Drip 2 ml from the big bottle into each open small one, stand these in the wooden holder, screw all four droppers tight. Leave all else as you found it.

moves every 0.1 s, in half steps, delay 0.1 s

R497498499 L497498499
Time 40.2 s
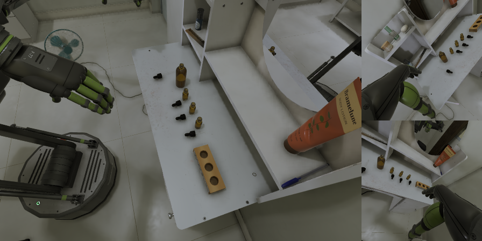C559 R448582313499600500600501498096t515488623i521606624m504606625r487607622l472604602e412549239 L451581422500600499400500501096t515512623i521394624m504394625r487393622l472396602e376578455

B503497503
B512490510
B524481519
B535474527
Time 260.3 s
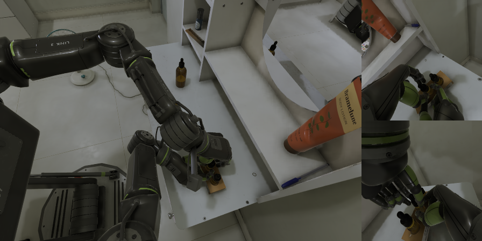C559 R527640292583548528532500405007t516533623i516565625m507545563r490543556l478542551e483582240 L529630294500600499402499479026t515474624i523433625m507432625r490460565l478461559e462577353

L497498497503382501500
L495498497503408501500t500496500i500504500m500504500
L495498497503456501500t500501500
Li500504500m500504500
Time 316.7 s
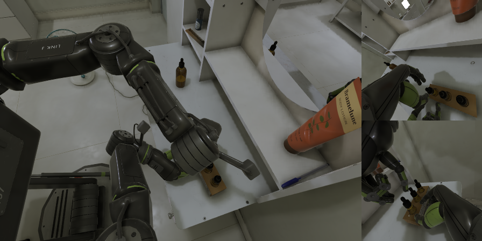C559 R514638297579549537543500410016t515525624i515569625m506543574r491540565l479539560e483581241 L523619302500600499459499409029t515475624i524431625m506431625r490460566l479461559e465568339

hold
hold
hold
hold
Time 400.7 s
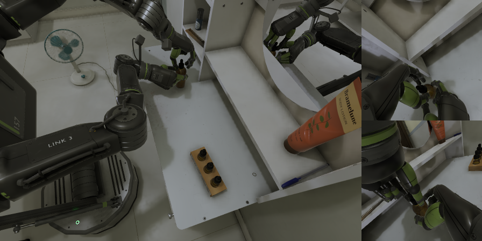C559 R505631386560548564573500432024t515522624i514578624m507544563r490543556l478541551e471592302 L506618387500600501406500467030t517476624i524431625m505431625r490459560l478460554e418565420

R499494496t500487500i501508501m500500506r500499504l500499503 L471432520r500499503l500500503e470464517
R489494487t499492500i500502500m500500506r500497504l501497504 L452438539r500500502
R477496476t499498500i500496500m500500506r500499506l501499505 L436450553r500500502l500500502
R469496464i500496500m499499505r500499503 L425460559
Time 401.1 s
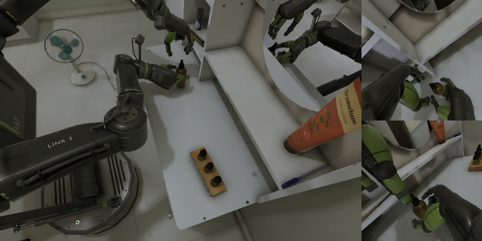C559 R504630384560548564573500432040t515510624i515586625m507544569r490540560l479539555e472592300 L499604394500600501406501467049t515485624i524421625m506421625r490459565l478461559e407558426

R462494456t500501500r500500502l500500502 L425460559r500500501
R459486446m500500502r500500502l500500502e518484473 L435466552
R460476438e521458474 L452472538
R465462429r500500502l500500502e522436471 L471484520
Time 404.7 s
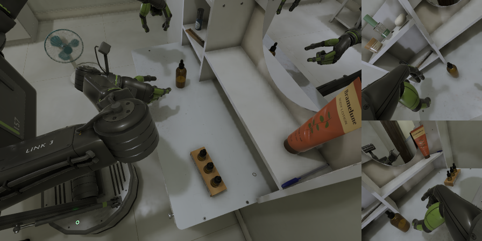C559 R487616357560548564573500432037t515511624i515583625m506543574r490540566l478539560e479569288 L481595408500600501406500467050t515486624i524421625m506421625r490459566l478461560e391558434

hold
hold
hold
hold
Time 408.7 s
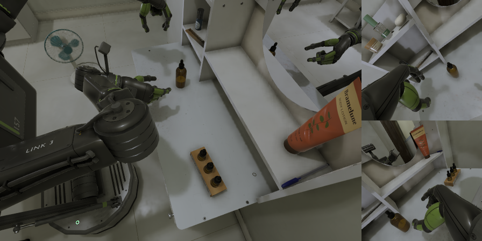C559 R487616357560548564573500432037t515511624i515583625m506543574r490540566l478539560e479569288 L481595408500600501406500467050t515486624i524421625m506421625r490459566l478461560e391558434

done
